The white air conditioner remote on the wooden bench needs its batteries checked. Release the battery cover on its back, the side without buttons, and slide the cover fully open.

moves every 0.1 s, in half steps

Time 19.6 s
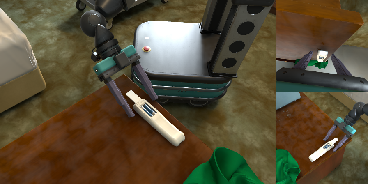C551 R510637347554561442574500568083e487584406

R500504500499498502494
R500500500
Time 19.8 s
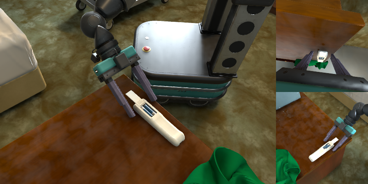C551 R510638347554561442573500568077e487585406

R502500501502500501494
hold
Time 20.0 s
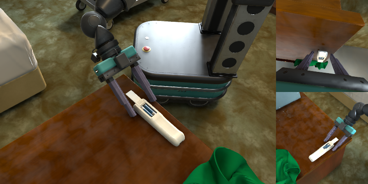C551 R510638347553562442574500568071e487585406

R500500500500500500494
hold
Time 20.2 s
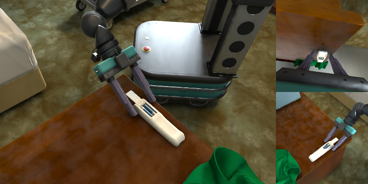C551 R510638347553562442573500568065e487585406

R500500500500500500494
hold
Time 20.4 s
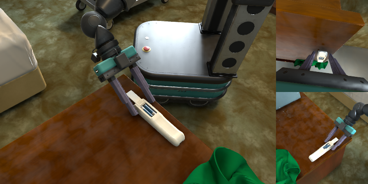C551 R510638347553562442574500568059e487585406

R500498500500500500494
hold
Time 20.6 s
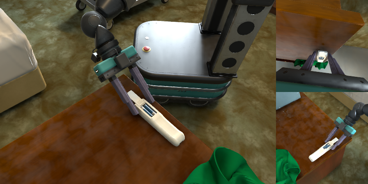C551 R510638347553562442574500568053e487585406

R500500500500500500494
hold
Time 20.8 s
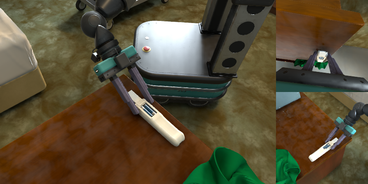C551 R510638347553562442574500568047e487585406

R500500500500500500494
hold
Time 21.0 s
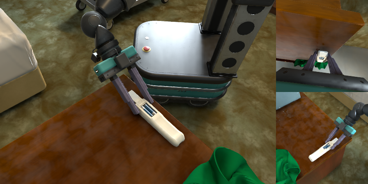C551 R510638347553562442574500568044e487585406

R500500500500500500494
hold
R500500500500500500494
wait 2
R500468500499502497500
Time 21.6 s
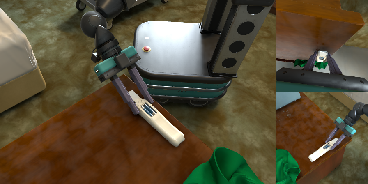C551 R510637347553562442574500568044e487585406

R501438498501504491500
R500426496508514479500
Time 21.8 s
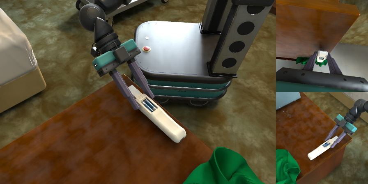C551 R510630347554560441575496566044e487580406

R502432492517526463500
R505440487527540446500
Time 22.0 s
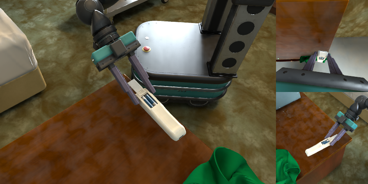C551 R511623346556556439580480556044e486576407

R508446482535546435500
R510456478542548427500
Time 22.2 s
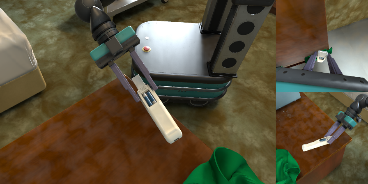C551 R512618344558551437580454537044e486575407

R513462478545546427500
R516468477546544425500
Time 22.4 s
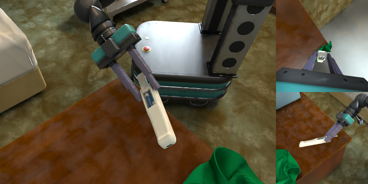C551 R513614341560545434569429515044e485575406

R517470478545542422500
R517474478546538420500
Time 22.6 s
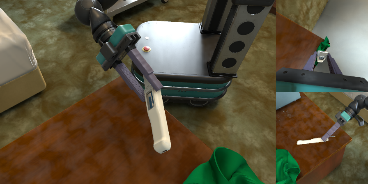C551 R515611339562539432547412493044e485576405

R516478480550534422500
R515482481551532423500
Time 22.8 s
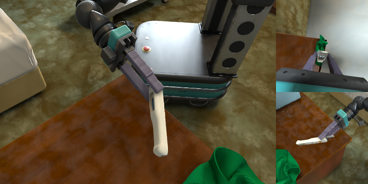C551 R517609337564533431519406472044e486577404

R515486486551532423500
R515488490553530424500
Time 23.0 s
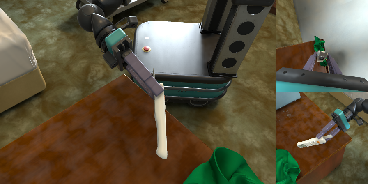C551 R518608335565528429489412454044e487579404

R514490492556526426500
R511490493557524429500
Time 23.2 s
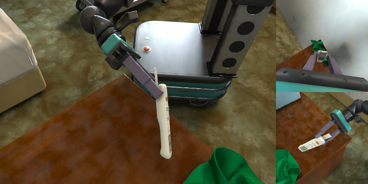C551 R520607334566526429463429440044e487580403

R511492493558524432500
R512494495556522435500
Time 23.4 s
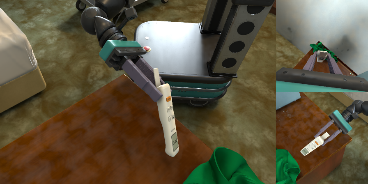C551 R521606334566524429443454432044e488580403

R511496497554522439500
R507496500545518450500
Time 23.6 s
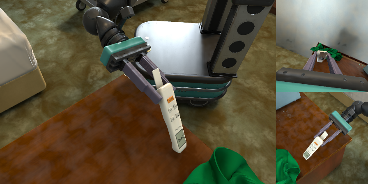C551 R522606334565524428431481431044e489580403

R504496500536514461500
R502498501520508477500
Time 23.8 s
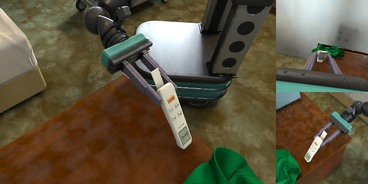C551 R522606334565524428426498432044e490580403

R502498501508502491500
R500498500501500498500
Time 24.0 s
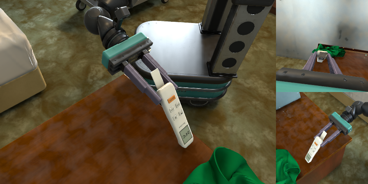C551 R522606334565524428426500433044e490580403

hold
R500500500
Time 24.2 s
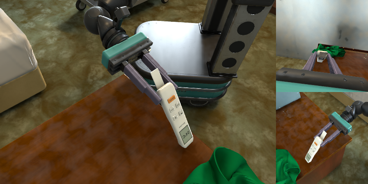C551 R522606334565524428426500433044e490580403

R500506500
R500522500
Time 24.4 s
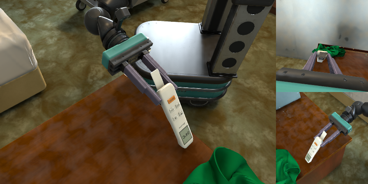C551 R522607334565524428426500433044e490580403

R498534503502500501500
R491534511505500503500
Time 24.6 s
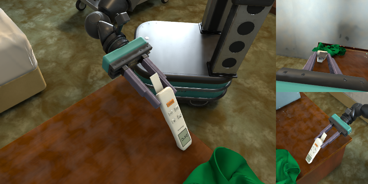C551 R522611334565525428426500433044e490583403

R482530519509500508500
R475532527516500516500
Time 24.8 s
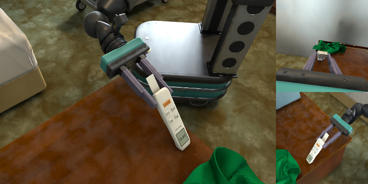C551 R520614336564529429426500433045e489584404

R471538530527500525500
R469544533535500532500
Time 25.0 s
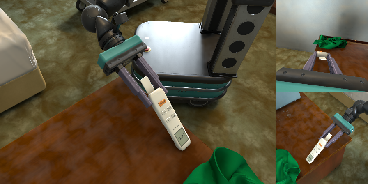C551 R517618340561543433426500433045e488580405

R467550534539500536500
R470554531541500540500
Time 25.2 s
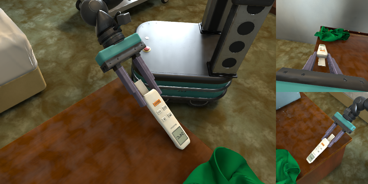C551 R514623343554559441426500432045e489575405

R474556529543500541500
R480554523544500539500
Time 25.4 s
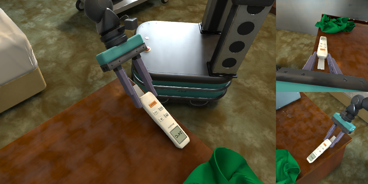C551 R511629346545575451426500433045e492571402

R483550518541500537500
R486544513536500534500
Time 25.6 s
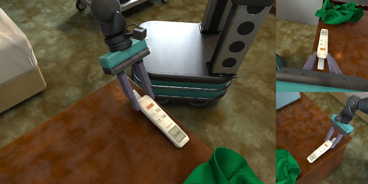C551 R510634348535586463426500433045e496568396

R490536510528500528500
R493526508521500519500
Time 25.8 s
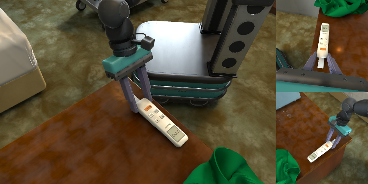C551 R509638349527592471426500433045e501567391

R497518505512500511525
R499508502506500506500
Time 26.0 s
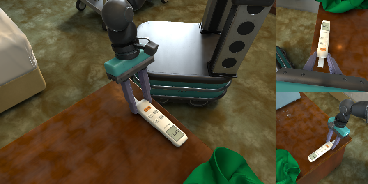C551 R508639349523594474426500433045e503567389

hold
hold
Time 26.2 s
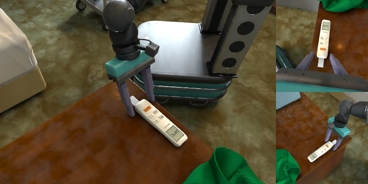C551 R508639349523594475426500433070e503567388

hold
R500500500
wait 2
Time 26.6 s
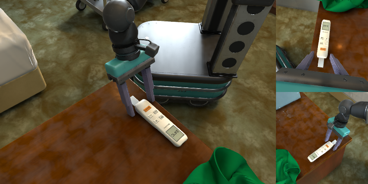C551 R508639349523594475426500433070e503567388

R500484500
R500466500
